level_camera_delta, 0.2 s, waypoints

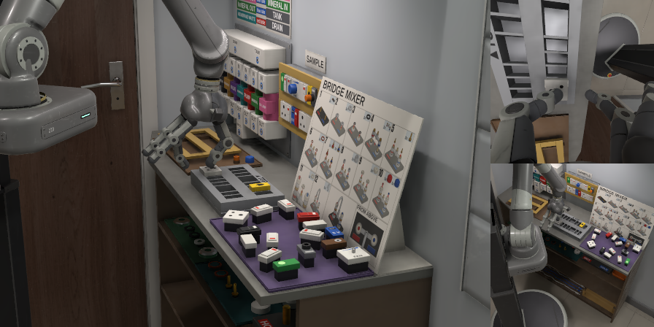R -114 562 1813, -12 99 -4, -94 -12 -33, 40, tips 0 -29 172, 30 124 157, 0 35 178, -30 125 157. Base. Camera 633, 0 30 95, 100 0 0

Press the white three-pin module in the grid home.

R490512496498500505523t500480507i500500500m500504500r500499501 B500500500
